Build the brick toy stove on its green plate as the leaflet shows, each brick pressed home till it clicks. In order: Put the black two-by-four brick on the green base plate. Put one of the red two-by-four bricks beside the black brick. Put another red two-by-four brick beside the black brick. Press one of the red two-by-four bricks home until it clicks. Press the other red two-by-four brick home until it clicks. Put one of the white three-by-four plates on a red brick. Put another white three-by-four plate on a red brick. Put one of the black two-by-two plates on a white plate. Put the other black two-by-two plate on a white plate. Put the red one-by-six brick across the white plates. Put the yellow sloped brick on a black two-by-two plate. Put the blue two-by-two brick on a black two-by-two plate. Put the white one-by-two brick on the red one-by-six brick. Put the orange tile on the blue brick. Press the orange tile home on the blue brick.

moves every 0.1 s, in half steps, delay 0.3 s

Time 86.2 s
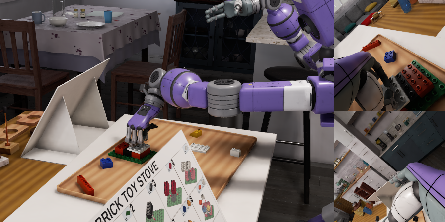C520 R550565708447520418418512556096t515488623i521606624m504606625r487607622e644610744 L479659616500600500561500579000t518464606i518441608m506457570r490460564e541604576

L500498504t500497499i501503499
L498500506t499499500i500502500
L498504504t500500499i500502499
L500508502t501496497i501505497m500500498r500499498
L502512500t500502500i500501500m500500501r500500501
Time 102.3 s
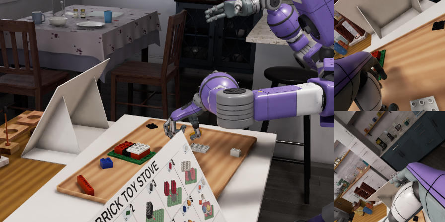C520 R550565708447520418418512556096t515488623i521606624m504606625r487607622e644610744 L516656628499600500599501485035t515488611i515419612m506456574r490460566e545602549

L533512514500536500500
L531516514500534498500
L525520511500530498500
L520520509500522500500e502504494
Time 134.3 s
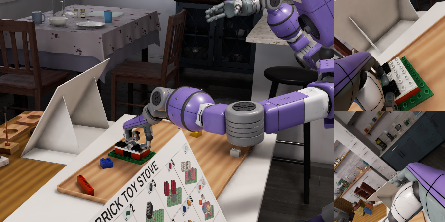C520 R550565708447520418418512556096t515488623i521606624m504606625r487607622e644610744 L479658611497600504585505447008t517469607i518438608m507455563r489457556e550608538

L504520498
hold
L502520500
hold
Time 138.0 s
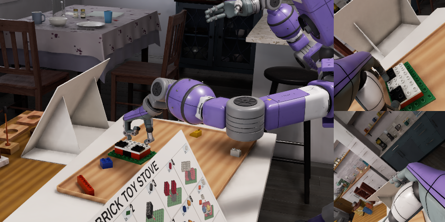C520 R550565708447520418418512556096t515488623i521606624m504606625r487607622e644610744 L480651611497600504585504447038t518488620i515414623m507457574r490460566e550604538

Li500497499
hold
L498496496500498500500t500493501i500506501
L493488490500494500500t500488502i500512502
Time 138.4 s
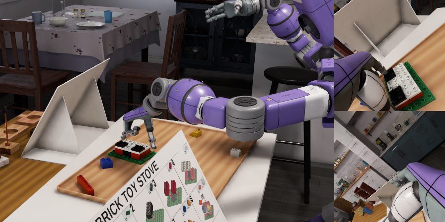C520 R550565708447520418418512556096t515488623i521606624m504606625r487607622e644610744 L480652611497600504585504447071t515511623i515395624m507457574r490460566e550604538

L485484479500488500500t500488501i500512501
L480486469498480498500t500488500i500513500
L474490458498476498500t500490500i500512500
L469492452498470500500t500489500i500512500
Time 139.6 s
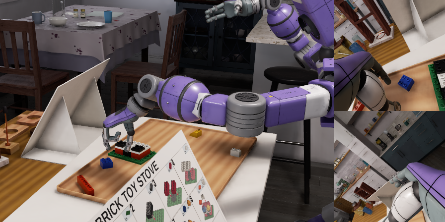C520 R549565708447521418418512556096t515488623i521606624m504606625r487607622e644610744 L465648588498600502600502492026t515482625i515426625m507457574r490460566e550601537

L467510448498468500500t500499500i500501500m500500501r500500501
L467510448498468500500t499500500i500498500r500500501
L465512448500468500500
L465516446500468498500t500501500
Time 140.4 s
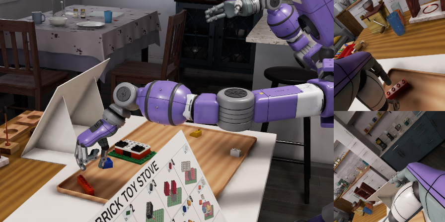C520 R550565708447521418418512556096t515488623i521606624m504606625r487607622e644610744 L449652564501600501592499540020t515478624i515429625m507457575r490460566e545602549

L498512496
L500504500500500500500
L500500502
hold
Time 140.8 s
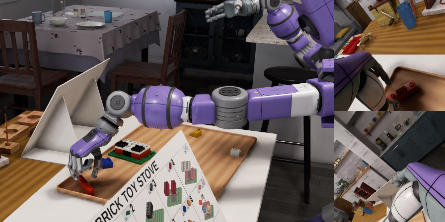C520 R550565708447521418418512556096t515488623i521606624m504606625r487607622e644610744 L446657559500600500588500548020t515478624i515429625m507457575r490460566e542604558

hold
L500508500t500495500i499503500
L498516500
L498520500t500495500i500503500
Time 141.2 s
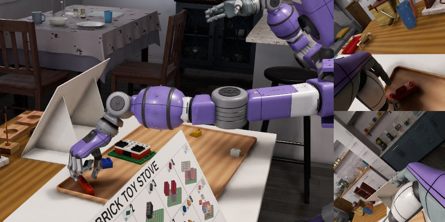C520 R550565708447520418418512556096t515488623i521606624m504606625r487607622e644610744 L446657560500600500588500548020t515478624i515429625m507457575r490460566e542605558

L500520500t500496500i500504500
L500514500t500496500
L500506500t500496500i500504500
Lt500496500i500504500
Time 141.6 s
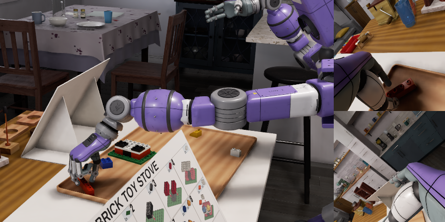C520 R549565708447520418418512556096t515488623i521606624m504606625r487607622e644610744 L446661560500600500588500548014t515473624i515432625m507457575r490460566e542606560

Lt500496500i500504500
Lt500496500i501504500
Lt500496500i501504500
Lt500498499i500502499
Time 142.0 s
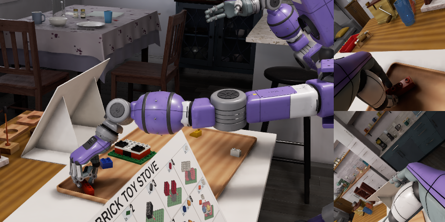C520 R550565708447520418418512556096t515488623i521606624m504606625r487607622e644610744 L446662560500600500588500548007t515468624i515436625m507457575r490460566e542607560

Lt501492497i501508497m500500498r500500498
L500494500t501486495i502514495m500500497r500500497
L500486500t501484494i502515495m500500497
L500476500m500500497r500500497
L500470500m500500497r500500497
L500472500i503515495m500500497
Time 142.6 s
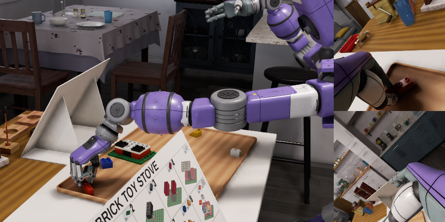C520 R549565708447520418418512556096t515488623i521606624m504606625r487607622e644610744 L446662560500600500588500548003t515465624i516439625m507456573r490460565e542607560

L500482500t502486495m500500497r500499497
L500492500
L500498500m500500497r500499497
hold
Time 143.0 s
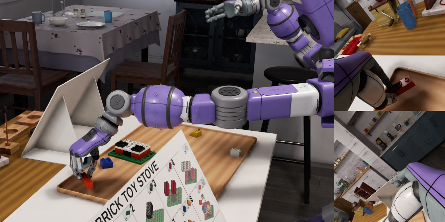C520 R550565708447520418418512556096t515488623i521606624m504606625r487607622e644610744 L446656560500600500588500548002t515464623i516439625m507456569r490460561e542604558

Lm500500497r500499498
L502498502
L505490510500498500500
L511480521500494502500m500499498r500499499e501484484
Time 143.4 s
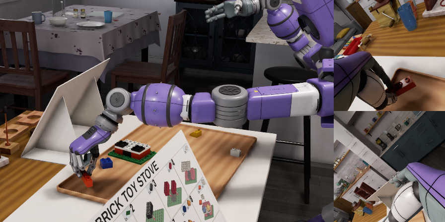C520 R550565708447520418418512556096t515488623i521606624m504606625r487607622e644610744 L446655560500600500588500548002t515464623i517439625m507456566r490459558e542603558

L520478539500490502500
L529478558500484500500
L538482576498480500500
L543482589498478500500
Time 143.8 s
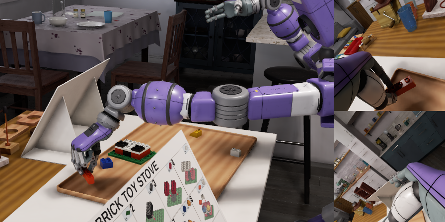C520 R549565708447520418418512556096t515488623i521606624m504606625r487607622e644610744 L447653562500600500587500550002t515464623i517439625m507456564r490458556e543602556

L545486591498478500500
L545488595498476500500e493490546
L545492591498476500500e491490556
L547494593498476500500e492496564
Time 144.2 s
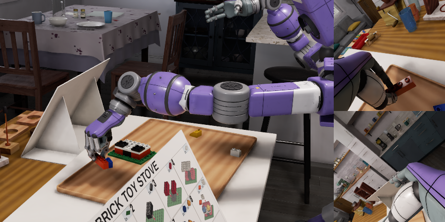C520 R549565708447521418418512556096t515488623i521606624m504606625r487607622e644610744 L455648577499600499579502562002t515464623i517439625m507455562r490457556e542600557

L545496591498478500500e496498568
L545500593498478498500
L543504591498476498500t503486495
L543510587498478500500
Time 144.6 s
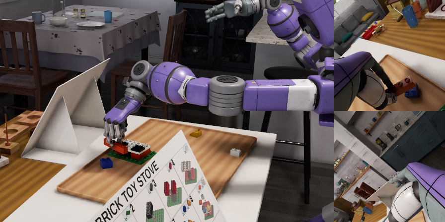C520 R550565708447521418418512556096t515488623i521606624m504606625r487607622e644610744 L465646598498600498566503575002t515464623i517439625m507455562r490457556e541599568

L536518572498482500500
L525526551500486500500
L513522525
L504516508
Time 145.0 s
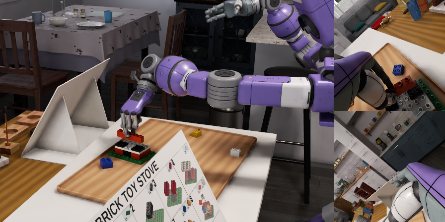C520 R549565708447521418418512556096t515488623i521606624m504606625r487607622e644610744 L475647617498600496552504585002t516464624i517439625m507455562r490457556e542600586

hold
hold
L500500500
hold
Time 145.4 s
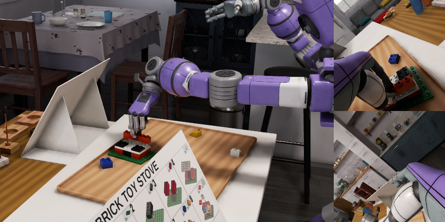C520 R550565708447521418418512556096t515488623i521606624m504606625r487607622e644610744 L478652624499600496547504588002t516464624i517439625m507455562r490457556e543602594

hold
L500502498500504500500
L500506496500508500500
L498508496
L498508500
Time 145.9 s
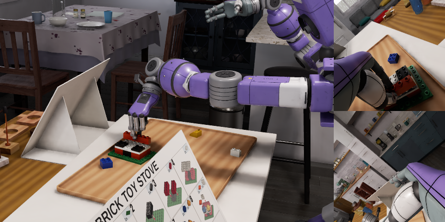C520 R550565708447520418418512556096t515488623i521606624m504606625r487607622e644610744 L478652624499600496547504588002t516464624i517439625m507455562r490457556e543603594

L500506502
L500506502
hold
hold
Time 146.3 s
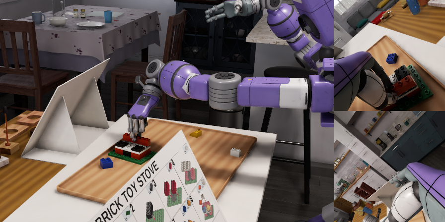C520 R550565708447520418418512556096t515488623i521606624m504606625r487607622e644610744 L478653624498600496550504586002t516464623i517439625m507455562r490457556e543603592

L500502502
L500498502
L500498502500502500500
L502498504
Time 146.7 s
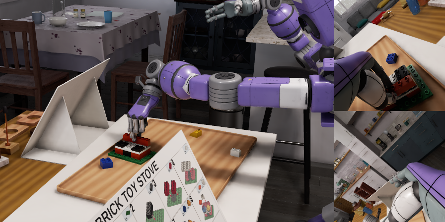C520 R550565708447520418418512556096t515488623i521606624m504606625r487607622e644610744 L478653624498600496550504586002t516464623i517439625m507455562r490457556e543604592

L502500502
L500504500
L500506500
L500506500
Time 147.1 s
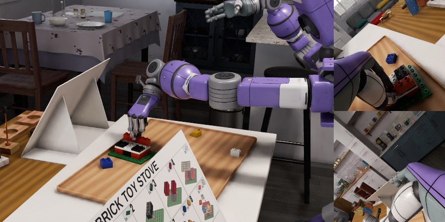C520 R550565708447520418418512556096t515488623i521606624m504606625r487607622e644610744 L478653624498600496551504586002t517464623i517439625m507455562r490457556e543603592

hold
hold
L500502500t502487496i501516494
L498498500
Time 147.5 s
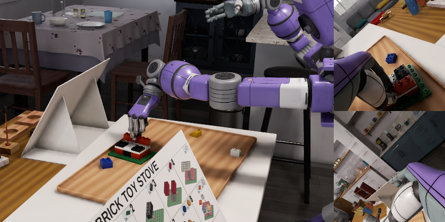C520 R550565708447520418418512556096t515488623i521606624m504606625r487607622e644610744 L478653624498600496551504586002t517464623i517439625m507455562r490457556e543604592

L498498498
L498498498500502500500
L500500498
L500504500
L500506500
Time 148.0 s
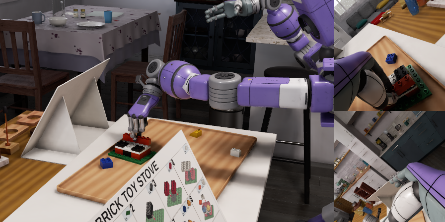C520 R549565708447521418418512556096t515488623i521606624m504606625r487607622e644610744 L478653624498600496551504586003t517465624i516440625m507455562r490457556e543603592

L500506500
hold
L500506500
hold
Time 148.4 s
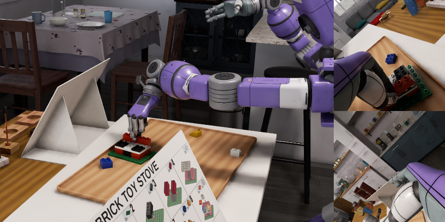C520 R550565708447520418418512556096t515488623i521606624m504606625r487607622e644610744 L478653624498600496552504586003t517465624i516440625m507455562r490457556e543604592

hold
L500502500
L500498500500502500500t500486495
L500498500500510500500e495490484
L500498500500516500500
L502500500
L500504500
L500506500
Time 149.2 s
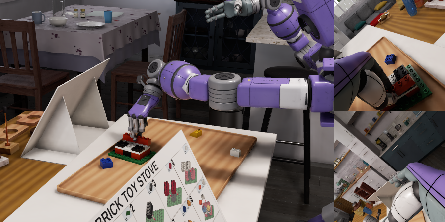C520 R549565708447520418418512556096t515488623i521606624m504606625r487607622e644610744 L478653624498600496554504584003t517465624i516440625m507455562r490457556e542603590

L500506500
hold
hold
L500510500t500483494i503518493
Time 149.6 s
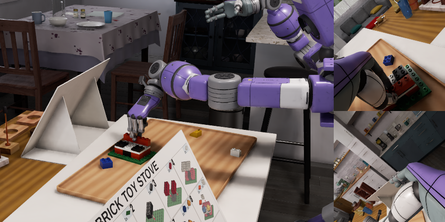C520 R550565708447520418418512556096t515488623i521606624m504606625r487607622e644610744 L478654624498600496558504581003t517465624i516440625m507455562r490457556e542603588

L502514500t502477490i505524489
L502518500t502476490i505525489
L502522500500502498500t501476490i505526488
L502526500
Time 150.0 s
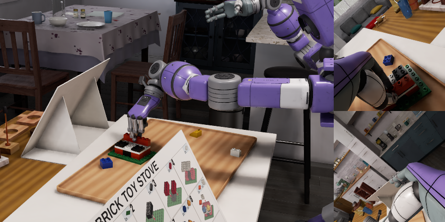C520 R550565708447520418418512556096t515488623i521606624m504606625r487607622e644610744 L478654624498600496558504581002t516465624i516440625m507455562r490457556e542603588

L502526498
Lt502475489i505525489
L502524500
hold
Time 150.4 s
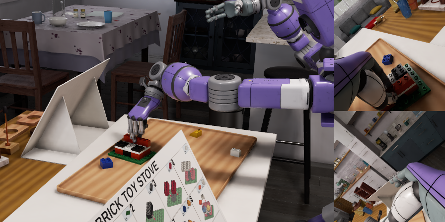C520 R550565708447520418418512556096t515488623i521606624m504606625r487607622e644610744 L478655624497600496558505581002t517464623i516440625m507455562r490457556e542604588

hold
L502512500t501481493i504520493
L500500500t500494498i501507498
L500492500t500501500i500500499
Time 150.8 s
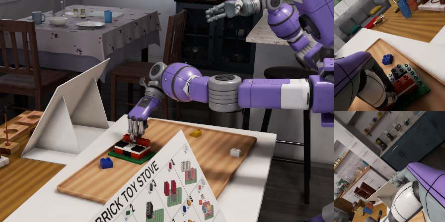C520 R550565708447520418418512556096t515488623i521606624m504606625r487607622e644610744 L478655624497600497558505581001t517463623i516439625m507455562r490457556e542604588

L502484500t500501500i499499500
L506476504500508500500t500501500i500499500
L510474507500518500500t500502500i500499500
L513480511500526500500t500507500i500495500m500500502r500501502
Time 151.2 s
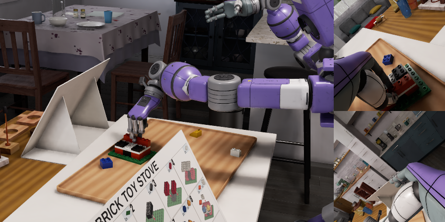C520 R549565708447520418418512556096t515488623i521606624m504606625r487607622e644610744 L479654624498600496559504581004t517465623i516437625m507455562r490457556e542603588

L517486513500534500500t499515500i500488500r500501505
L519492515500538500500t499517500i500485500m500502507r500503506
L519496515500536498500t499513501i500490500m500502508r500502506e498492464
L521498515500536498500m499501507r500501505e498492468
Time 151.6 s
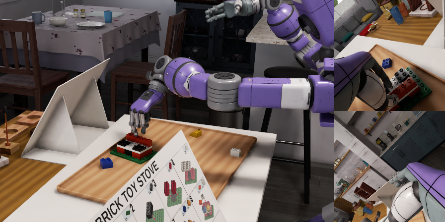C520 R550565708447520418418512556096t515488623i521606624m504606625r487607622e644610744 L481649626498600496570504571011t517470624i515433625m507455563r490458557e541601583

L521498515502538500500m499499505e500498462
L519498515502538500500r500500502e500498468
L519498515500536498500e502496470
L519500515500536498500
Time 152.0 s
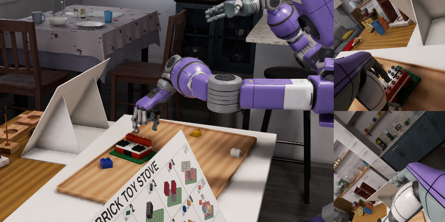C520 R550565708447520418418512556096t515488623i521606624m504606625r487607622e644610744 L486648630497600497588504548031t515485625i515421625m506457572r490460564e540600575

L521498517502538498500
L521500515502536498500
L519500515500536500500
L519500517500538500500
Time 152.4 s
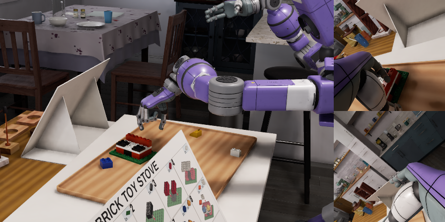C520 R550565708447520418418512556096t515488623i521606624m504606625r487607622e644610744 L490648633497600498598504521032t516486625i515421625m506456574r490460566e541599568

L519500515500538498500
L519502515502536498500e503496478
L519502515502536498500
L519500515500536498500
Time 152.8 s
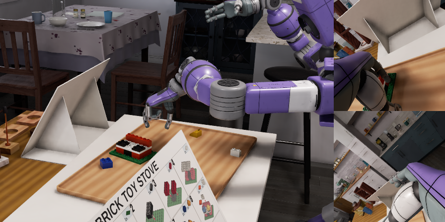C520 R550565708447520418418512556096t515488623i521606624m504606625r487607622e644610744 L495647637497600499600503493032t516486625i515421625m506456574r490460566e541600562

L519500515500536500500
L521502517500536500500
L521502515500536498500
L519502515502536498500
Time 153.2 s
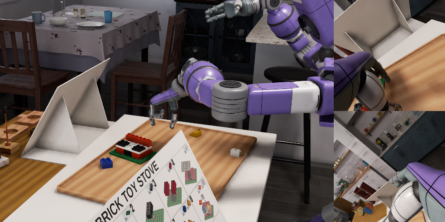C520 R550565708447520418418512556096t515488623i521606624m504606625r487607622e644610744 L499648640497600500594502465032t516486625i515421625m506456574r490460566e542600558

L519502515502536498500e503498490
L519502517500538498500e500494496
L519502517500538500500
L519502515500536500500
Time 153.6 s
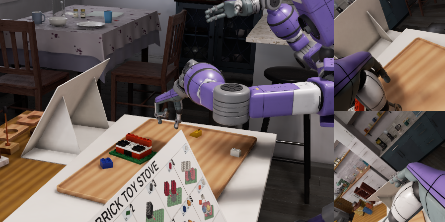C520 R550565708447520418418512556096t515488623i521606624m504606625r487607622e644610744 L504648644498600501580502441032t516486625i515421625m506456574r490460566e543601555

L519502515500536498500
L521504515500538498500
L521502515500536500500
L519502515500536500500
